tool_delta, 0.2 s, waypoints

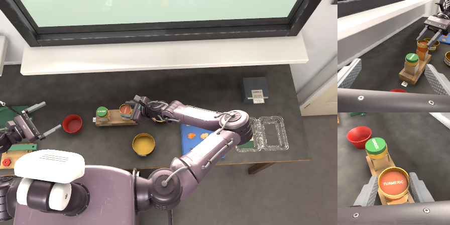R -191 1187 470, -77 58 26, 30 -2 95, 53. L -487 1087 401, 74 25 62, 60 15 -78, 110. Base. Camera 1309, 0 93 36, 100 0 0

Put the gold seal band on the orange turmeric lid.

R494500504500499500490 L500499501 B500501500
